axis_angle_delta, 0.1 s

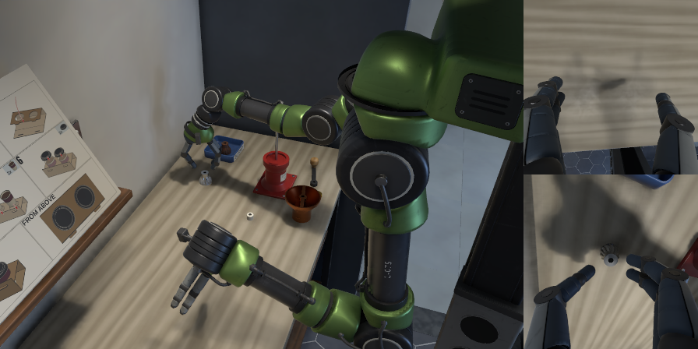R 748 -191 72, -5 -3 -100, -82 -57 6, 43, tips 0 -31 145, 12 30 146, -12 29 147. L 419 243 150, 38 3 -93, 9 -100 1, 126, tips 0 75 145, 12 -74 147, -12 -74 147. Base. Camera -71 783 976, 42 -68 -60, -85 -53 1

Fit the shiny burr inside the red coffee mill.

right position: 0.0 0.0 -1.3; gripper: 3.6; thumb: 0.0 0.4 0.0; index: 0.0 -0.4 0.0; middle: 0.0 -0.5 -0.1
left position: 0.1 0.0 0.0
base: 0.0 0.0 0.0
